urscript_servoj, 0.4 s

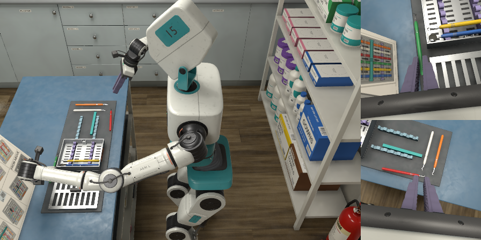R joints 76 74 -55 139 -99 91 53, 404 -261 148, 46 8 -88, 16 -99 0, 13. L joints 72 20 -46 36 -98 91 -79, 640 169 27, 2 -55 -84, -100 -3 0, 9. Torso joints 355. Base. Camera 114 1128 1299, -1 -72 -70, -100 0 2
servoj([1.3202, 1.2881, -0.9568, 2.4284, -1.7308, 1.5814, 0.9335]) # right
rq_move(230) # right
servoj([1.2600, 0.3436, -0.7970, 0.6285, -1.7085, 1.5828, -1.3778]) # left
rq_move(238) # left
set_torso([0.355])
set_base([0.000, 0.000, 0.0000])

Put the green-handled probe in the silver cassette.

servoj([1.3208, 1.2876, -0.9566, 2.4290, -1.7305, 1.5822, 0.9344]) # right
servoj([1.2225, 0.4537, -0.7722, 0.9595, -1.6982, 1.5943, -1.0569]) # left
rq_move(255) # left
set_base([0.000, 0.000, 0.0003])
